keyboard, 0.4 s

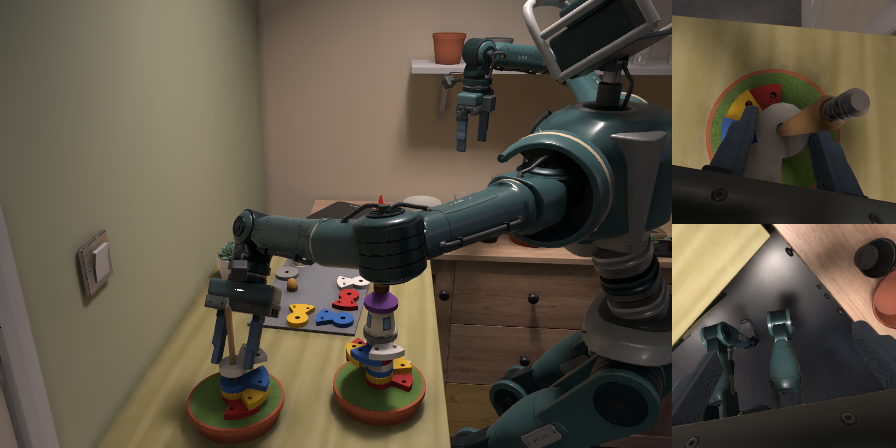R 328 351 1380, 0 100 0, 59 0 81, 110. L -167 542 765, -15 82 -55, -96 0 27, 43. Base. Camera 649, 0 38 93, 100 1 0

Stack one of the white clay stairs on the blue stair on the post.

L> f16 x10
